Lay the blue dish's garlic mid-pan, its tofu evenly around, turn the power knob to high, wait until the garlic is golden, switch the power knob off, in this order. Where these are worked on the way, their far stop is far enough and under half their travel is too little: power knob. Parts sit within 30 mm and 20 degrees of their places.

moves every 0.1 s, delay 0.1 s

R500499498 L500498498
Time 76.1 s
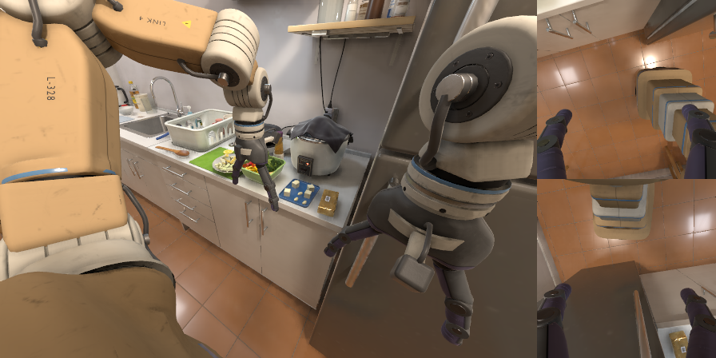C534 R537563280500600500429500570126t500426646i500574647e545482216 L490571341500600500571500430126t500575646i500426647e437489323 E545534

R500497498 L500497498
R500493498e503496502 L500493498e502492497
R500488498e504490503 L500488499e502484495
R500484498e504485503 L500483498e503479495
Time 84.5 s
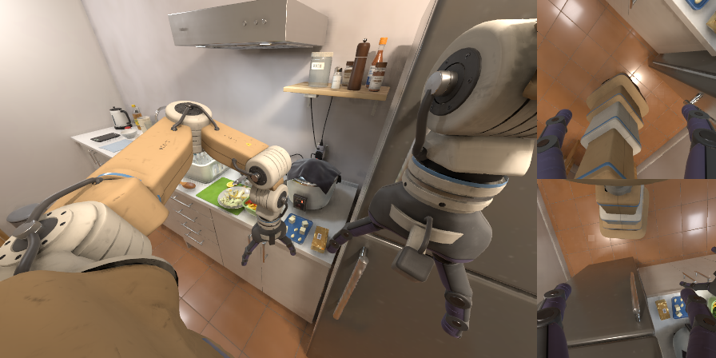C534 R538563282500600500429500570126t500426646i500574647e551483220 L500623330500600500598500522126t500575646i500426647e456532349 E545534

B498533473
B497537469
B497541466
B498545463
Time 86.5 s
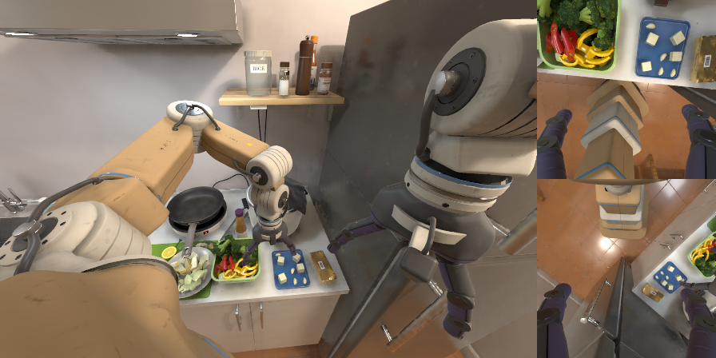C534 R539563282500600500429500570126t500426646i500574647e552483219 L500623330500600500598500522126t500575646i500426647e457532349 E545534

B497549460
B498546462
B498542466
B497537469
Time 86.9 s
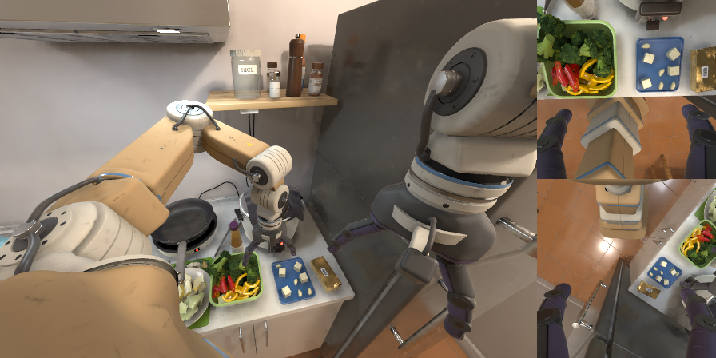C534 R539563282500600500429500570126t500426646i500574647e552483219 L500623330500600500598500522126t500575646i500426647e457532348 E545534

B498532473
B498529477
B498524481
B498519484
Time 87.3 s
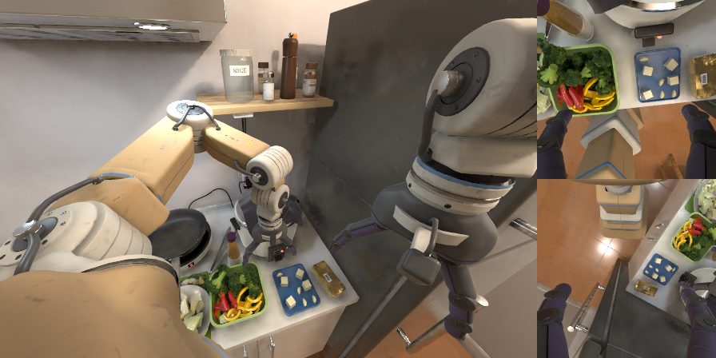C534 R539563281500600500429500570126t500426646i500574647e552483218 L500623329500600500598500522126t500575646i500426647e457532348 E545534

B499514488
B500510492
hold
hold
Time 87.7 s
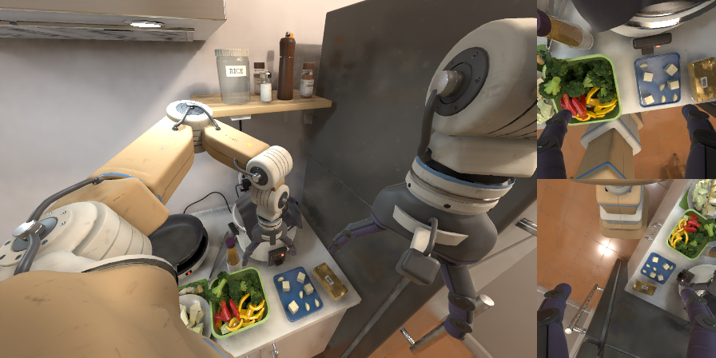C534 R539563281500600500429500570126t500426646i500574647e552483218 L501623329500600500598500522126t500575646i500426647e457532348 E545534

hold
hold
hold
hold
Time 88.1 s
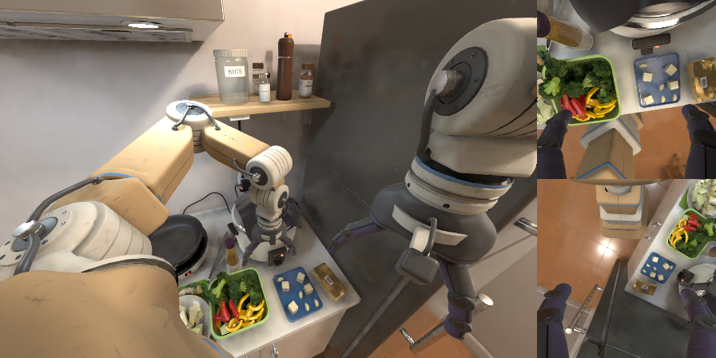C534 R538563282500600500429500570126t500426646i500574647e551483219 L500623330500600500598500522126t500575646i500426647e456532349 E545534

hold
hold
hold
E504505
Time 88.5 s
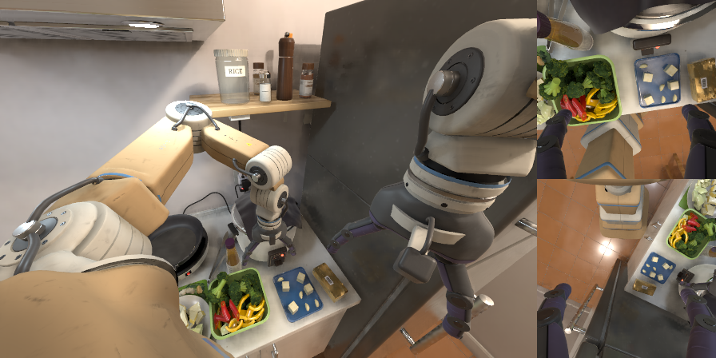C534 R538563282500600500429500570126t500426646i500574647e551483219 L500623330500600500598500522126t500575646i500426647e456532348 E545534

E517523
E533545
E541555
E533544
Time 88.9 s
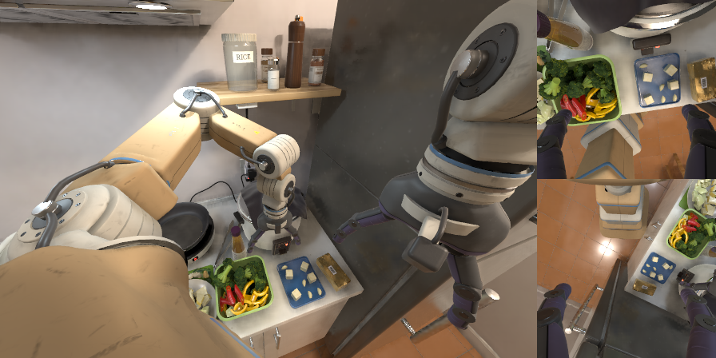C539 R541561280500600500433500574126t500426646i500574647e551481217 L506622330500600500599500516126t500575646i500426647e463531351 E548538

hold
hold
hold
hold
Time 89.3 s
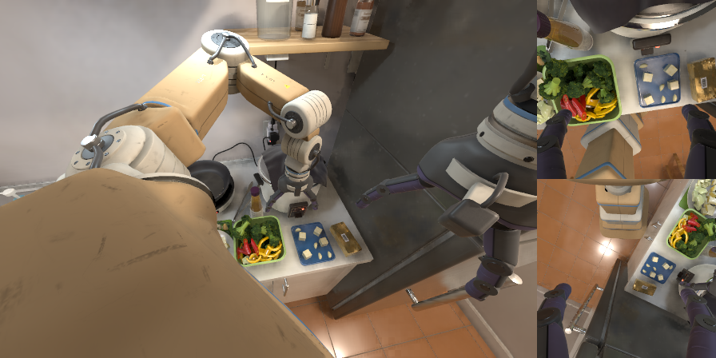C547 R547558277500600500442500581126t500426646i500574647e549478213 L517618330500600500600500505126t500575646i500426647e477527356 E554547

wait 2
L504496496t500497500i500504500
L509494493t500488500i500512500e512492495
L517495488t500488500i500512500e519489493
L523498484t500490500i500511500e527492489
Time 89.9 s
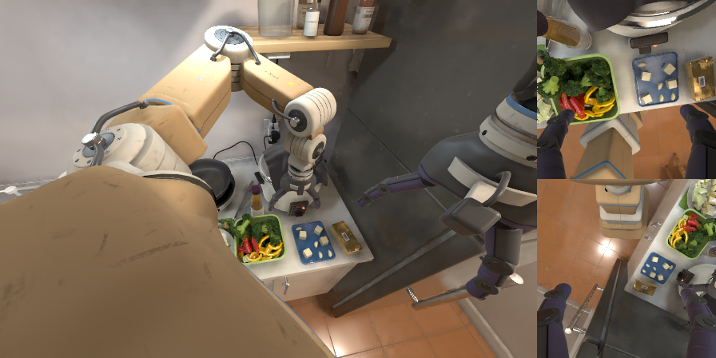C548 R547558276500600500442500581126t500426646i500574647e549478212 L520617329500600500600500505122t500570646i500431647e480526355 E554547

L530504481t500493500i500511500e534502487
L533510479t500495500i500511500e536508485
L533519479t500495500i500511500
L530527480t500494500i500511500
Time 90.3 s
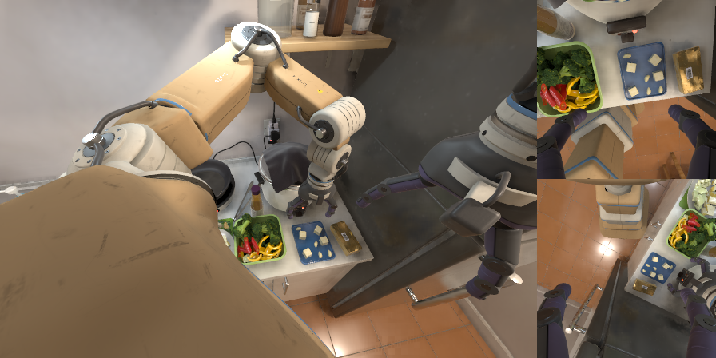C548 R547558277500600500442500581126t500426646i500574647e549478213 L532620322500600500600500505095t500558646i500446647e494525350 E554547

L525532483t500493500i500511500
L521537486t500492500i500511500
L516541489t500492500i500512500
L510541492t500492500i500512500
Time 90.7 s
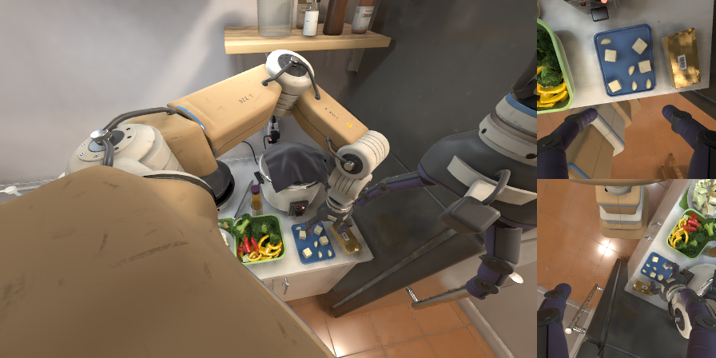C548 R547557277500600500442500581126t500426646i500574647e549478213 L543634315499600500600501505074t500550646i500459647e507536342 E554547

L505538495t500492500i500512500
L503533497t500492500i500513500
L501524498500501499500t500489500i500513500
L500517499t500488500i500507500
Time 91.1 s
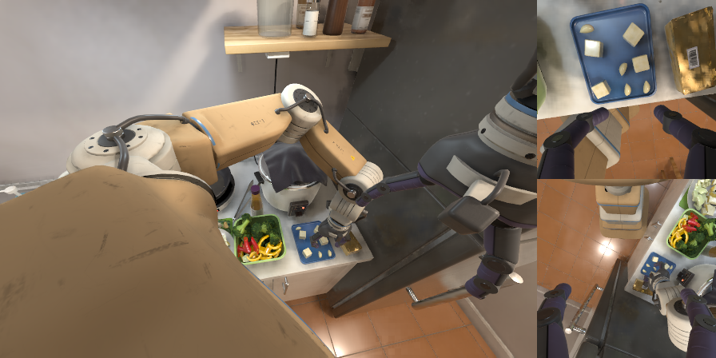C548 R547557277500600500442500581126t500426646i500574647e549478213 L547651313499600500600501505050t500540646i500473647e512548337 E554547

L499509499t500487500i500506500
Lt500487500
Lt500497499i500506498
Lt500488495i500520492
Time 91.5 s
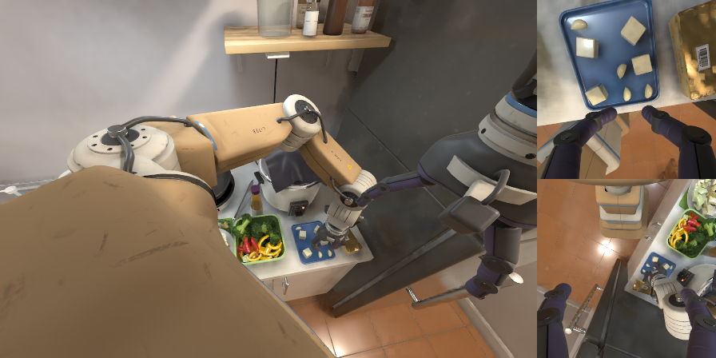C548 R547557277500600500442500581126t500426646i500574647e549478213 L547656313500600500600500504026t500524647i500482647e512551336 E554547

R500499496 L500499498501499500500t500494499i500507498
R505499487 L500502498503498500500t500485495i500516493
R511499475e517493485 L500504498506497500500t500501502i500489504
R517498465e526491478 L500506497509496501500i500489504
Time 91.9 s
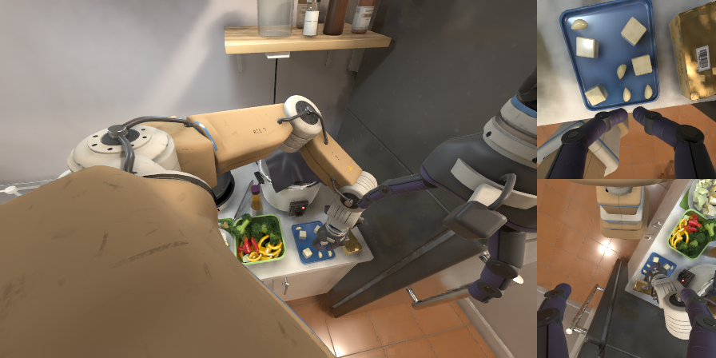C548 R548558275500600500442500581126t500426646i500574647e550477211 L547656313500600501600500506002t500514644i500495643e513552335 E554547

R520499460e526491473 L501508497511495501500
R520499458e522492470 L501511497512494501500
R519499460e524496471 L500512497512494501500
R516499465e526501475 L499513498510496501500
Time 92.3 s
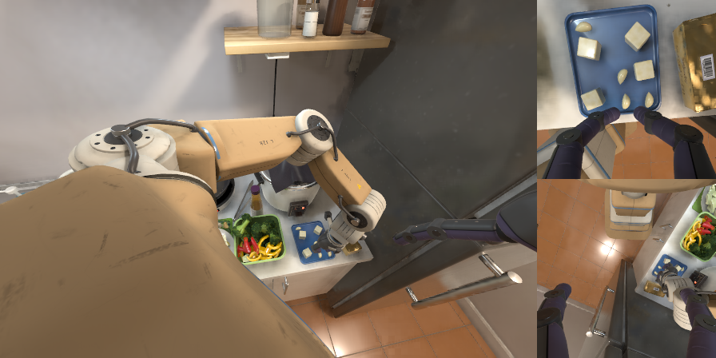C548 R556558259500600501442499581126t500426646i500574647e561473199 L547661313498599516599500513016t500517646i500485646e518556327 E554547

R513499471e521502480 L499514499508497501500
R507499484e510501490 L499514499
L499513499
R498499500 L498510500
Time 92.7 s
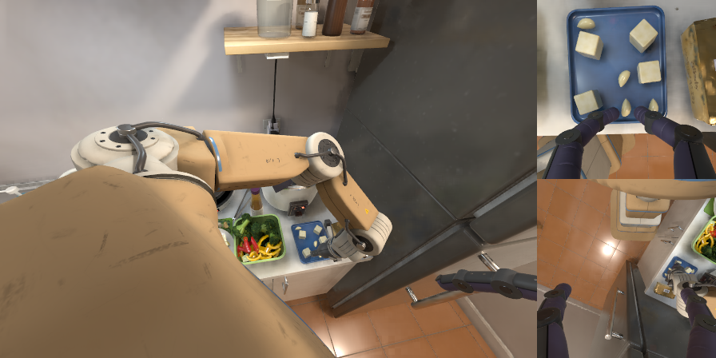C548 R562558248500600501442499581126t500426646i500574647e569473189 L547667313495596527598500518016t500517646i500484646e521562319 E554547

L498506500
L499503500
hold
hold
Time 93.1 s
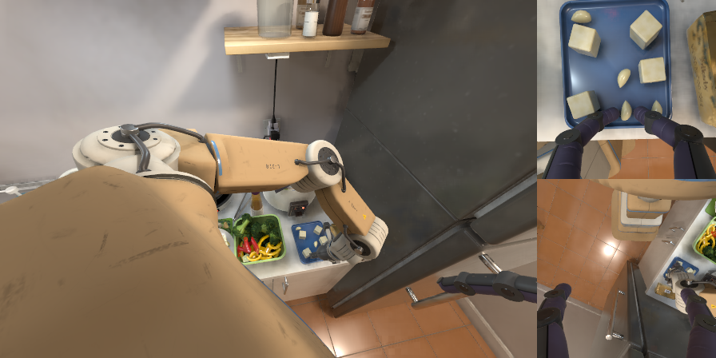C548 R562558248500600500442500581126t500426646i500574647e569473189 L547670313495596527598500518016t500517645i500484646e521565317 E554547

Lt500501501
hold
hold
R498498499
R498497499
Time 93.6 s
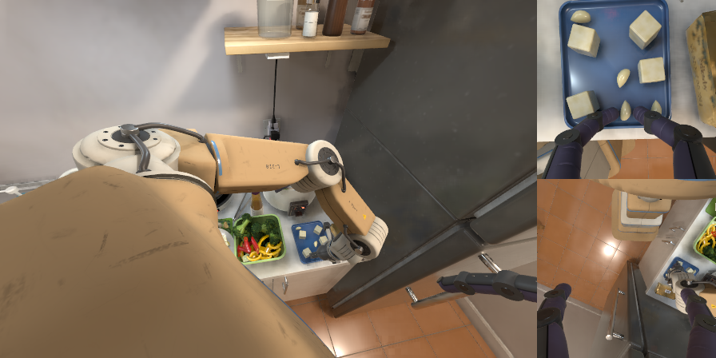C548 R562558248500600500442500581126t500426646i500574647e569473190 L547670313495596527598500518016t500516646i500483646e521565317 E554547

Lt500502501i500500501
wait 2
L499499500t500496500i500505500
L499498500
Lt500495500i500506500
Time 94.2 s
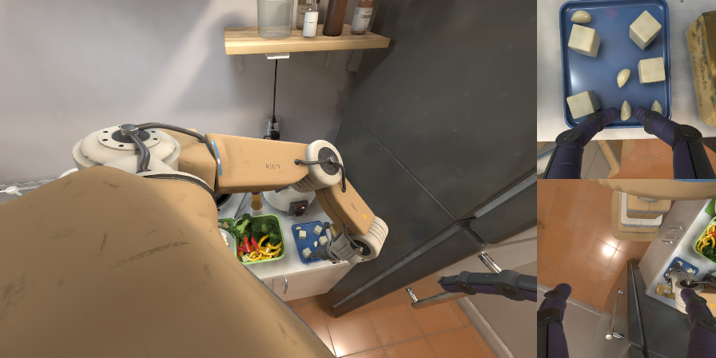C548 R562557248500600500442500581126t500426646i500574647e569473190 L548670313495596527598500518015t500516646i500484647e521564317 E554547

R498499499 Lt500495500i500505500
Lt500499500i500501500
L498499499t500497498i500506497
Lt500495497i500509496
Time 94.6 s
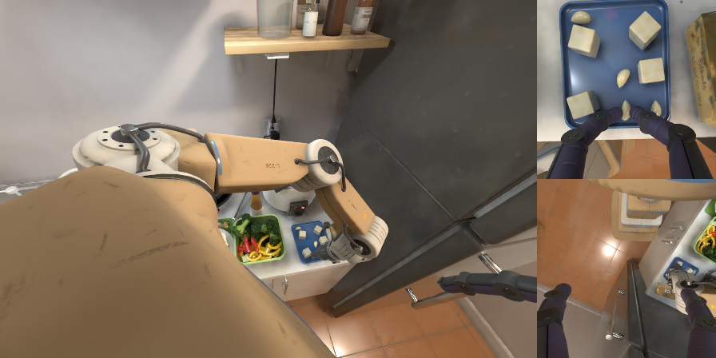C548 R561557248500600500442500581126t500426646i500574647e569473189 L547670313495596527598500518007t500512647i500488647e521564317 E554547

Li500508496
Lt500496499i500506498
Li500504499
hold
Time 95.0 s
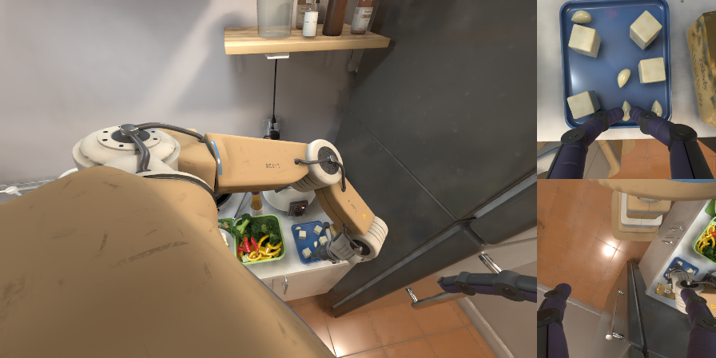C548 R561557248500600500442500581126t500426646i500574647e569473189 L547670313495596527598500518006t500512646i500490646e521564317 E554547

L498499501
Lt500497499i500505498
hold
hold
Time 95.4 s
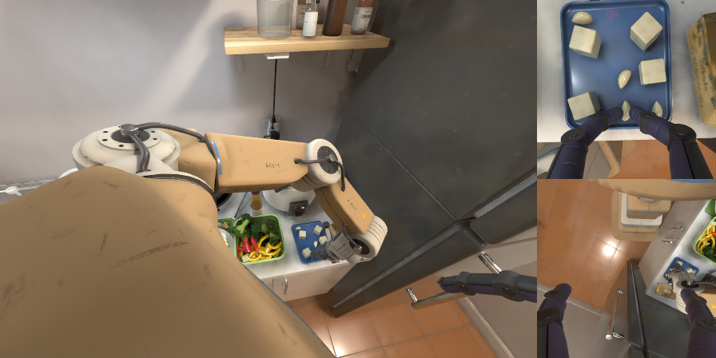C548 R561557248500600500442500581126t500426646i500574647e569473189 L547670314495596527598500518006t500511646i500489647e521564318 E554547

L499495500
L499489500500499500500
L499481500500498500500
L499474499500496500500i500503499
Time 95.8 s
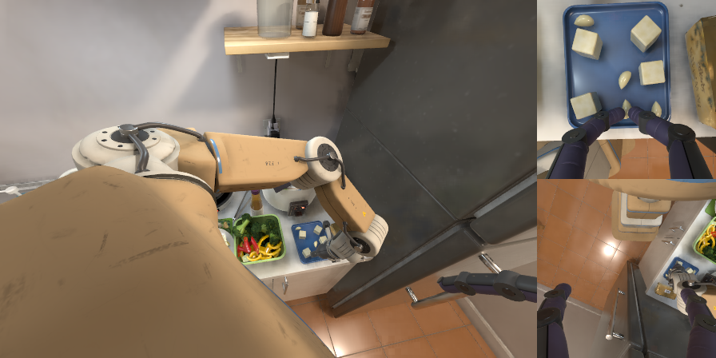C548 R561557248500600500442500581126t500426646i500574647e569473189 L547668314495596527598500518001t500509645i500492645e521563318 E554547

L496465500500491500500t500499500
L493458501500487501500t500497501i500501502
L486454502500486501500i500501502e500467513
L477454503500485501500t500496500i500502501e499457514
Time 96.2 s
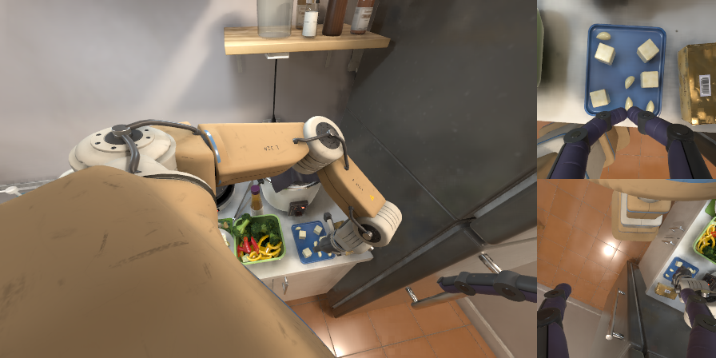C548 R561557248500600500442500581126t500426646i500574647e569473189 L546654314492596526595499530000t500508646i500493645e521554324 E554547

Re500501501 L466460506500485501500t500496498i500505498e493456517
Re500501502 L463469507500486501500t500495498i500506497e489465517
L478485504i500506497
L492496501
